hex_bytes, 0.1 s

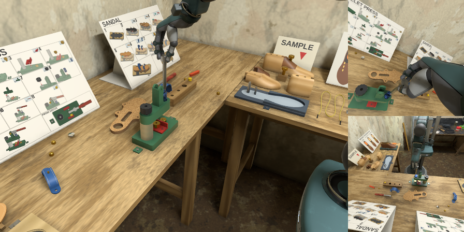R -20 297 773, -12 99 -12, -62 2 78, 15, tips 16 32 124, 24 61 125, 6 63 125. Base. Camera 554, 2 55 83, 100 -3 0

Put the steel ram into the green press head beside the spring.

80A7FA801800800800FEB800800800800800800800800800800800800
